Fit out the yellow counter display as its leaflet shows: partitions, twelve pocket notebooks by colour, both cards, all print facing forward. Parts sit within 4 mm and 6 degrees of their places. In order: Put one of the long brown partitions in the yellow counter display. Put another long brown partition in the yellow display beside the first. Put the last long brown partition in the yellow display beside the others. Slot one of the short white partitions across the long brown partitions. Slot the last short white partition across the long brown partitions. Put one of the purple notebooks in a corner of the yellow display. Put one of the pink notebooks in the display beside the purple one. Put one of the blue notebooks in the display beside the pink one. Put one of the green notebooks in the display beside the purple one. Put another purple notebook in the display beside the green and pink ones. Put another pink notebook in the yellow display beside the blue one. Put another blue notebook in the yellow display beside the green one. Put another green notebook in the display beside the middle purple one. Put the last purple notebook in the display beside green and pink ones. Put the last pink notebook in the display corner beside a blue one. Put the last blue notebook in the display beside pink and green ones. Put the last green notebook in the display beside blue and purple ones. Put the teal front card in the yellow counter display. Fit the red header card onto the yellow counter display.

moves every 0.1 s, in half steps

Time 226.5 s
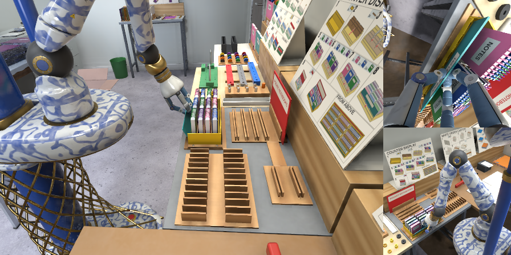C533 R491610449548588497588452495000t500491646i504504646m495504646e455479421

R505508502
R503512501
R504508500
R508504499
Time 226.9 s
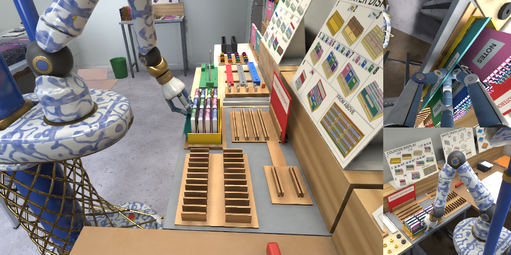C533 R492612449547588497588452494000t500491646i504504646m495504646e457481422

R510502498
R511504500
R509504501
R506504500
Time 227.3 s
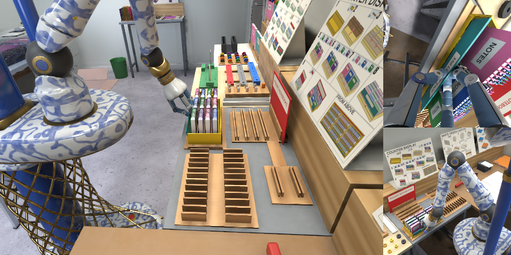C533 R493613449547588497588453494000t500491646i504504646m495504646e458482421

hold
hold
Rt500518489i478486482m522487483
R504502498t500506497i492495495m508495495
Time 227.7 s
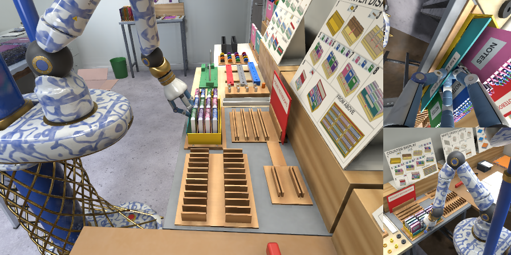C533 R493613449547588497588453494000t500491646i504504646m494504646e458482421

R504502500t500499500i501500500m499500500
R503502501t500499500i501500500m499500500
R500498500t500498499i501500499m499500499
R497494499t500498499i501500499m498500499
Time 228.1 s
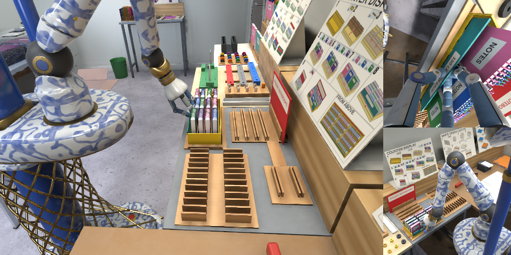C533 R494613449547588497588452494004t500488646i507506647m492506646e459482421

R496474500t500495500i506503499m494503499
R489448500t500491501i511505500m491504500
R487420499500500504500t500494501i510504500m491504501
R494402500500502511500t500498501i505502501m495502501
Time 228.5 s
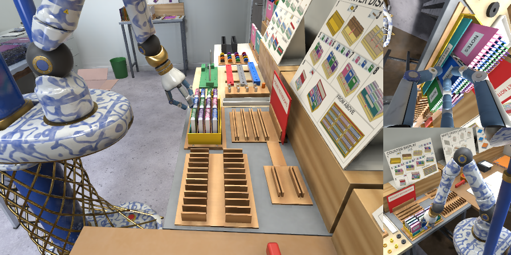C533 R492603449547588497588453494021t500481646i515510646m485509646e448474421

R524408501501502513500m499500501
R562426498502500510500i500499500
R600450491501500508500
R624464486501500508500
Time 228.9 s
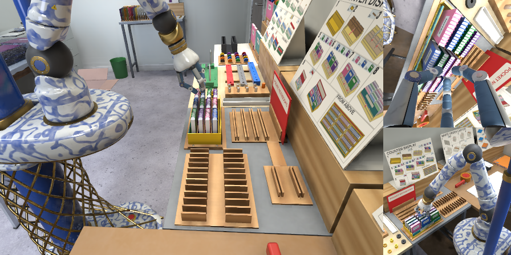C533 R506587447539592497592461493022t500481647i517509646m484509647e438468415

R632470485501500508500
R634472484500500506500e575550456
R632472485500500504500e577558462
R634474484500500504500
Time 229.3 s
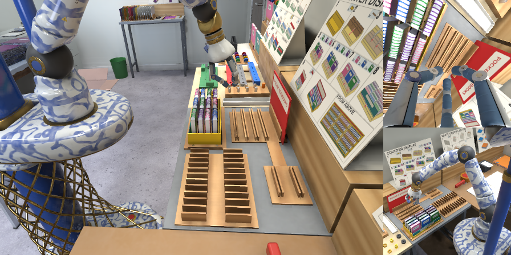C533 R530581444534594497594466493022t500481647i517509646m484509647e454478406

R636474483500500504500
R637474485500500504500
R635474486500500504500
R627480487501500502500
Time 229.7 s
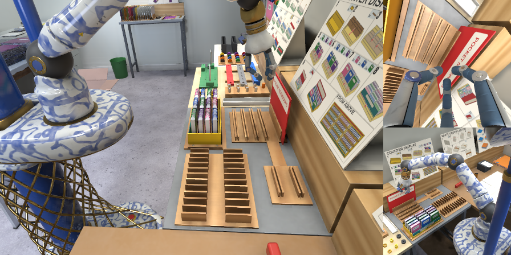C533 R562575440528596498596472492022t500481647i517509646m484509647e470496406

R598496490500500500500
R564514493497500499500
R532524498
R511528500
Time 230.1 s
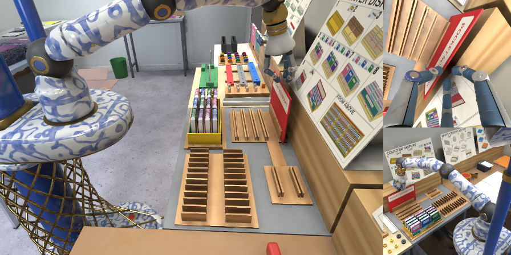C533 R573578439527596498596473492022t500481647i517509646m484509647e480512413

R501520502
R500512500
hold
R500502500
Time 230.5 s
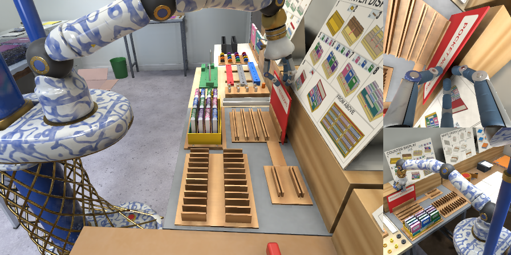C533 R573581439528596497596472492022t500481647i517509646m484509647e480513413

hold
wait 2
R499504503t500505500i496498500m505497500
R497508503
R499510503501502502500t500505500i496498500m505497500
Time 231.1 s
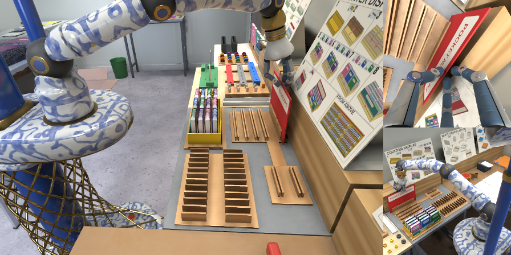C533 R573582439528596497596472492015t500485647i514508646m487507647e480513413

R500508500t500505500i496498500m505497500
R500506500t500505500i496498500m505497500
R498504501t500506499i496498500m505497499
Rt500500499i496497500m506496499
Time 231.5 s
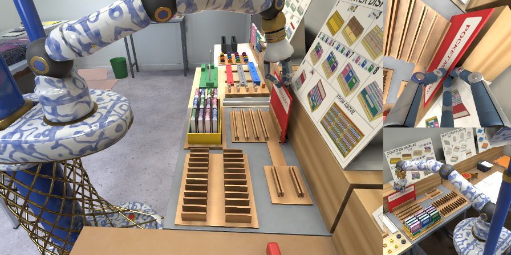C533 R573583439527596497596473491006t500490647i510507647m491506648e480514413

R500502500i495497500
Ri495496500
Rt500501500i498498499m503497498
Rt500511495i487492491m514491490
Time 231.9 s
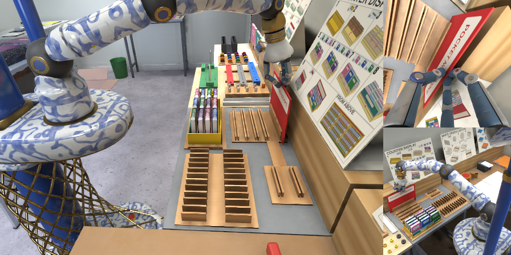C533 R573583439527596497596473491003t500488647i507505648m494504648e480514413

R500496500t500520489i477486481m525485480
R500474500t500525484i471483473m531482472
R500448500
R496436500
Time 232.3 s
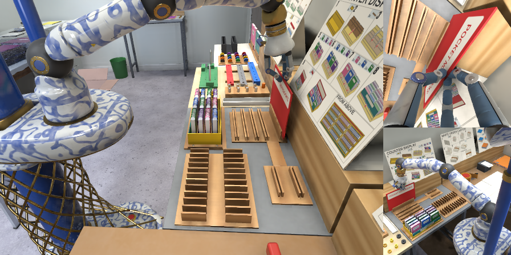C533 R573577439527596497596473491000t500491646i506504646m496504647e480512414

R486438502501500502500
R456448503500500511500e484464487
R425458507499500518500e478450479
R409468509498500520500i472484475e469442476
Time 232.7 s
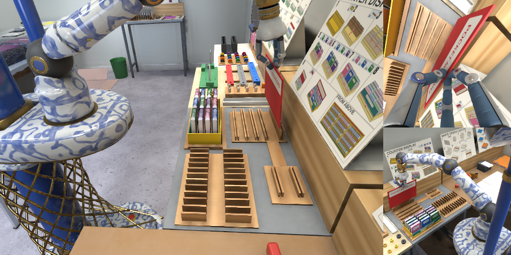C533 R564567440521598497597479491000t500491646i506503646m496504646e476504411

R402476510498500520500
R400484509498500516500
R400490509499500513500
R400496509
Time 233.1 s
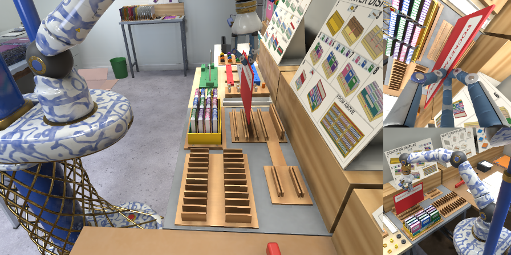C533 R541563443510599496599489492000t500491646i506503646m496504646e466490406

R404500509500500506500
R419500507500500506500e456460483
R436500507500500506500
R460500503
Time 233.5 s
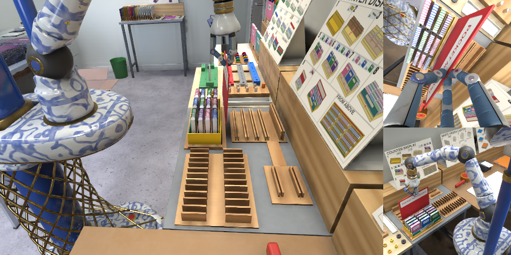C533 R526564444508600496599491492000t500491646i506503646m496504646e456480403

R477498501
R489500500
hold
R500502500
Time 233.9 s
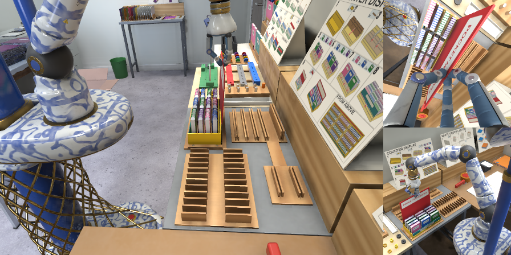C533 R523564444507600496599492492000t500491646i506503646m496504646e454479403

hold
hold
R489504500497502499500
R479512502497504497500
R484520502498504496500
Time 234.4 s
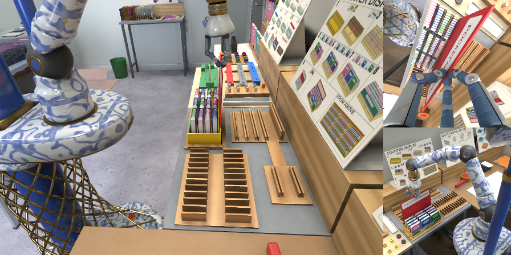C533 R522564444508600495599492491000t500491646i506503646m496504646e453478404

R494524500498502496500
R500520500499500492500
R498512501500498489500
R496510500501500491500
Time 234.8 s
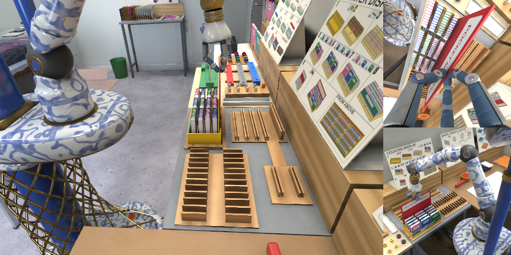C533 R521569445512599494599487490000t500491646i506504646m496504646e452476404

R497514499
R500512504500500500500
R501506508
R501510502504500500500
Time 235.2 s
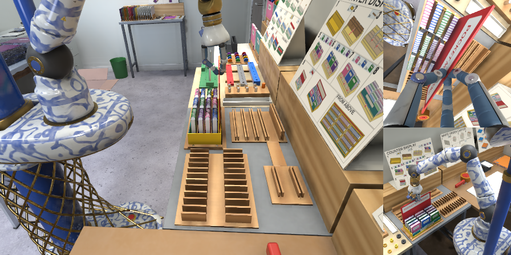C533 R521571445514599494598485490000t500491646i506504646m496504646e452477405

R501518491507500501500
R499532487506500504500
R499542492
R499544498501500502500
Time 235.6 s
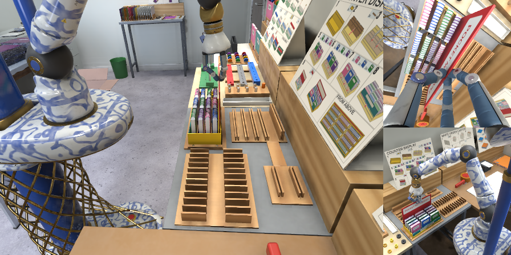C533 R520577444513599497599487489000t500491646i506503646m496504646e454479403

R500540500e522518495
R500532500
R500520500
R500508500
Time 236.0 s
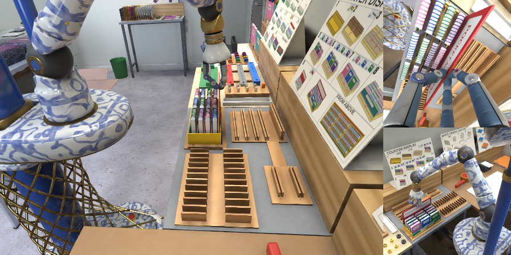C533 R521584444512599498599488489000t500491645i506504646m496504646e458481402

hold
hold
Rt500512493i484491489m516490488
R497500499t500499500i499500500m501500500
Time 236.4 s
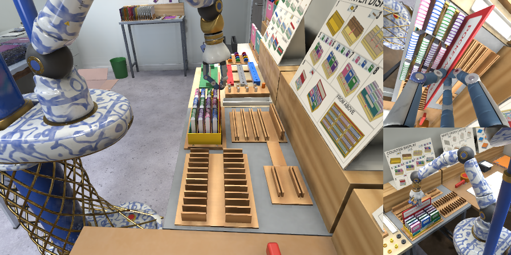C533 R521584444512599498599488489000t500491646i506504646m496504646e458481402

Ri501500500m499500500
R500500500t500499500i501501500m499501500
R502498499t500499499i501500499m499500499
R500490500t500498499i501501499m498501499
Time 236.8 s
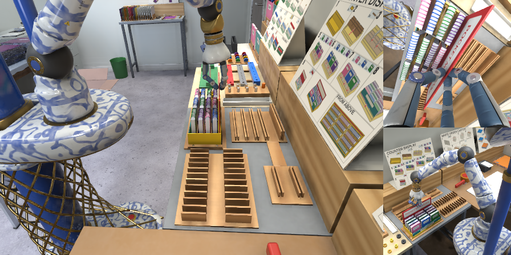C533 R521584444512599498599488489005t500487646i508505646m493505647e458481402

R500466500t500491500i508504500m490505500
R496440502t500484501i513507500m485507500
R476432505501500502500t500482501i516509501m483509500
R451436513500498506500t500483500i517510500m483509500
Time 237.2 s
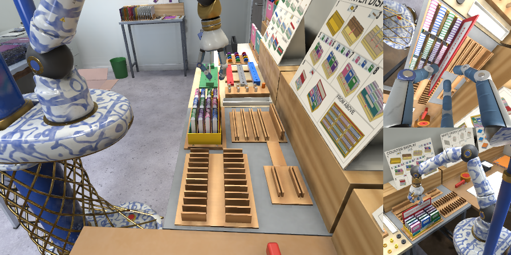C533 R517573445512599498599488489038t500470646i522513647m478513646e452477402

R422452521501498508500t500483500i517510500m483509500
R399468528500498511500t500483500i517509500m483509500
R387478531501498513500t500483500i516509500m484509500e437464509
R389480530502498514500t500483500i516509500m484510500e437468509
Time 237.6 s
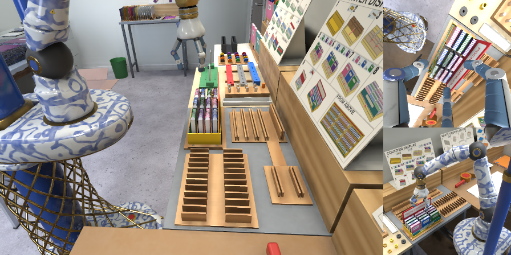C533 R496566451505600499599495491083t500448647i542524647m458524647e439468405

R408484523503500512500t500484500i515509500m485509500e445476509
R434490518501500508500t500491500
R460494512500500506500t500497500
R477494507
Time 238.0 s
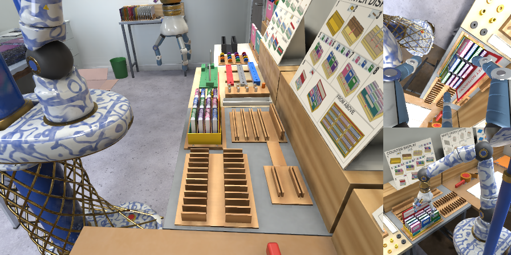C533 R484564454501600499600499491109t500437647i554531647m446531647e429464407

R490496502
R497500499501500502500
R500502500
hold
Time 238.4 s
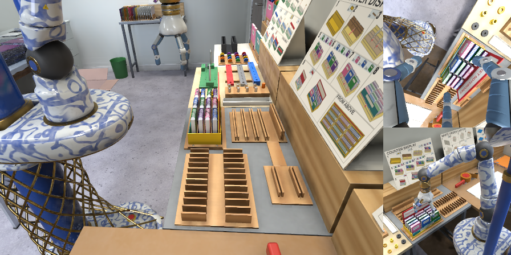C533 R483564455500600500600500491109t500437647i554531647m446531647e429464407

hold
hold
hold
hold
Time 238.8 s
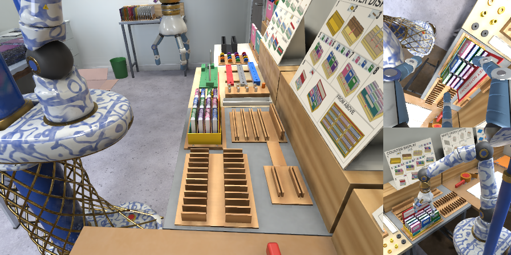C533 R483564455500600500600500491109t500437647i554531647m446531647e429464407

hold
hold
hold
hold
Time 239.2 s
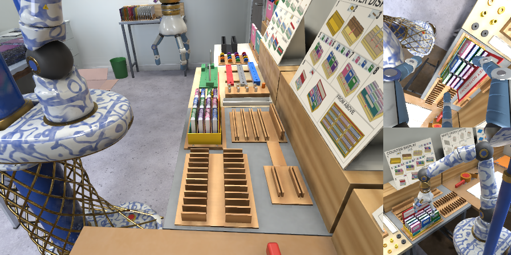C533 R483564455500600500600500491109t500437647i554531647m446531647e429464407

done
